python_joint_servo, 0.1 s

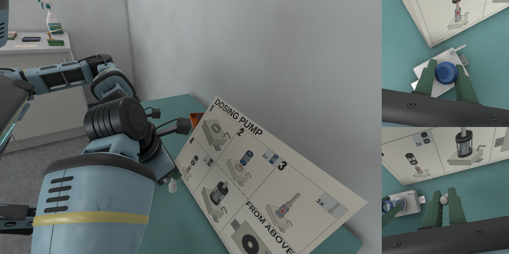R joints 125 42 -66 114 -108 96 58, 564 -171 167, 50 9 -86, 16 -99 -1, 11. L joints 131 21 -91 109 -114 72 61, 550 -19 76, 47 -28 -84, -51 -86 0, 29. Torso joints 263. Base. Camera 477 -435 515, 33 73 -60, 93 -35 9
right.servo_j([2.184, 0.732, -1.152, 1.993, -1.877, 1.680, 1.019])
right.gripper.move(0.011)
left.servo_j([2.292, 0.372, -1.583, 1.897, -1.982, 1.259, 1.069])
left.gripper.move(0.029)
torso.move(0.263)
base.move(0.000, 0.000, 0.000)

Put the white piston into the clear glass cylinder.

right.gripper.move(0.000)
left.servo_j([2.287, 0.368, -1.591, 1.897, -1.989, 1.261, 1.071])
left.gripper.move(0.064)
